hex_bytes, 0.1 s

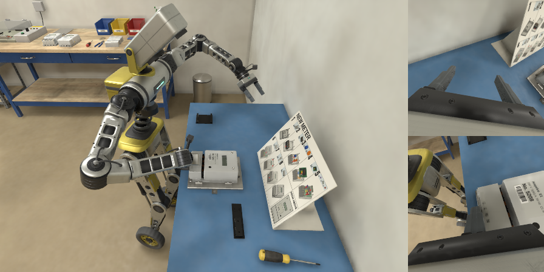R -76 769 770, 2 72 70, 100 0 -3, 0. L 289 675 1161, 57 65 -51, -66 0 -75, 90. Base. Camera 1737, 0 64 77, 100 0 0

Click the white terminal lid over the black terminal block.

80A8267F9800800800FFF8008008008008008002E9800800800
